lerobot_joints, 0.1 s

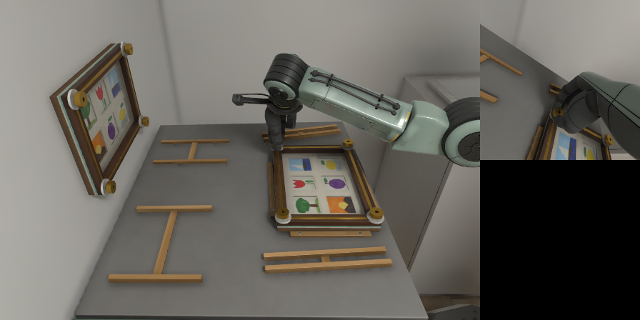R joints -30 35 74 -38 -98 71, 697 216 832, 2 -1 -100, 65 -76 3, 13, tips 14 39 148, 31 68 149, 7 73 150, -13 51 67. Torso joints 583. Base. Camera 186 765 1306, 63 -52 -58, -66 -75 -4
{"j1.pos": -30.1, "j2.pos": 34.7, "j3.pos": 74.0, "j4.pos": -38.1, "j5.pos": -98.1, "j6.pos": 70.7, "grip.pos": 11, "thumb_x.pos": 13.7, "thumb_y.pos": 38.9, "thumb_z.pos": 147.9, "index_x.pos": 31.2, "index_y.pos": 68.3, "index_z.pos": 148.7, "middle_x.pos": 7.4, "middle_y.pos": 73.1, "middle_z.pos": 149.7, "ring_x.pos": -13.4, "ring_y.pos": 51.3, "ring_z.pos": 67.1, "t1.pos": 582.7, "forward.pos": 0.0, "left.pos": 0.0, "turn_left.pos": 0.0}

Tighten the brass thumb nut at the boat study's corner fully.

{"j1.pos": -30.3, "j2.pos": 36.8, "j3.pos": 70.3, "j4.pos": -39.3, "j5.pos": -101.0, "j6.pos": 77.2, "grip.pos": 0, "thumb_x.pos": 29.7, "thumb_y.pos": 64.9, "thumb_z.pos": 138.9, "index_x.pos": 29.1, "index_y.pos": 61.5, "index_z.pos": 145.8, "middle_x.pos": 7.3, "middle_y.pos": 59.8, "middle_z.pos": 143.6, "ring_x.pos": -13.4, "ring_y.pos": 50.5, "ring_z.pos": 67.8, "t1.pos": 582.7, "forward.pos": 0.0, "left.pos": 0.0, "turn_left.pos": 0.0}
